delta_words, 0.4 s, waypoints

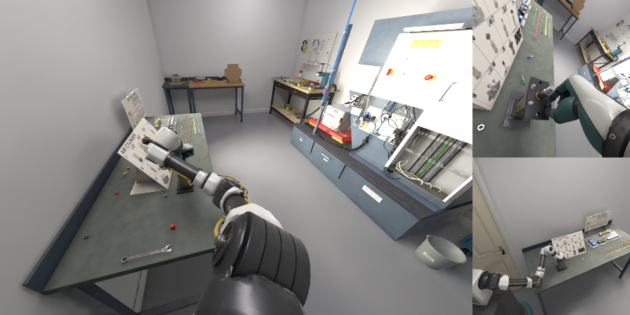R -255 474 625, 1 100 3, 10 -3 99, 1, tips 11 35 124, 17 57 126, 7 44 69, -10 42 61, -21 41 56. Base. Head -74 35. Camera 1510, 1 58 82, 100 -1 0

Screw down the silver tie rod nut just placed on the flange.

R right 0 tipaway 0 open 6t497497500i505504500m500500499r500500500l500500499 E500500
